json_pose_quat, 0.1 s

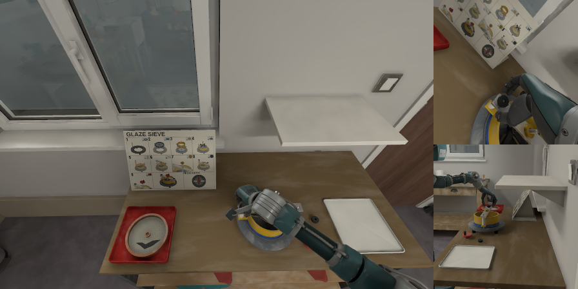R 463 -122 147, 0 -1 -100, 97 23 -1, 46, tips 15 16 124, 24 77 125, 7 77 125, -10 41 66, -21 39 60. Base. Camera 134 -8 820, 70 -3 -71, -4 -100 0
{"arm": {"position": [0.463, -0.122, 0.147], "rotation": [0.003, 0.619, 0.785, -0.006], "gripper": 0.046, "thumb": [0.015, 0.016, 0.124], "index": [0.024, 0.077, 0.125], "middle": [0.007, 0.077, 0.125], "ring": [-0.010, 0.041, 0.066], "little": [-0.021, 0.039, 0.060]}, "base": [0.000, 0.000, 0.000]}

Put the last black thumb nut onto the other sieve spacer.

{"arm": {"position": [0.463, -0.125, 0.171], "gripper": 0.042, "thumb": [0.015, 0.021, 0.124], "index": [0.024, 0.075, 0.125], "middle": [0.006, 0.075, 0.125], "ring": [-0.010, 0.041, 0.065], "little": [-0.021, 0.039, 0.059]}}
